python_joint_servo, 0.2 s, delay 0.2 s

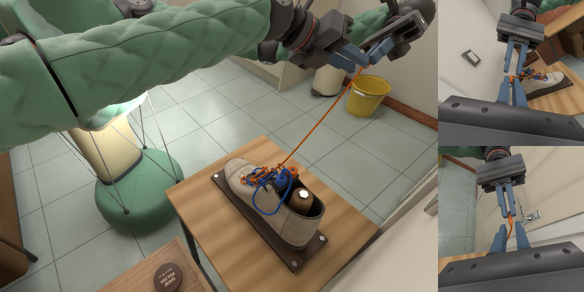R joints 111 27 -97 103 -125 47 6, 874 122 336, 74 49 -46, 62 -22 76, 19. L joints 69 33 -37 76 -46 82 -106, 895 161 331, -18 -97 -13, -62 22 -75, 8. Torso joints 496. Camera 905 -391 582, -40 55 -73, 83 56 -4
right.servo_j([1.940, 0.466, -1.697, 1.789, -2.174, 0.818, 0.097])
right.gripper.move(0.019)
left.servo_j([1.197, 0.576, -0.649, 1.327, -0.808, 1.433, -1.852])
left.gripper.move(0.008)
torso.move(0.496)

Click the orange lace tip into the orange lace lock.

right.servo_j([1.926, 0.445, -1.699, 1.757, -2.183, 0.815, 0.096])
left.gripper.move(0.000)
